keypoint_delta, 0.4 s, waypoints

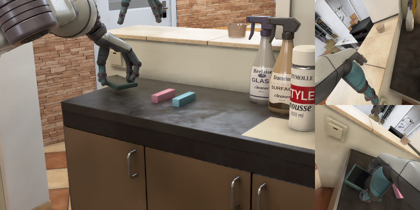R -148 358 1568, 0 100 0, 85 0 52, 75, tips 22 9 153, 30 104 154, 6 104 154. L -74 189 1801, 0 100 0, -99 0 -13, 119, tips 22 14 152, 30 -130 154, 6 -130 154. Camera 1385, -1 28 96, 100 4 0

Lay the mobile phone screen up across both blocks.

R550459460519501499483500500t501517499i500489499m500493499 L499500499501499501501499500
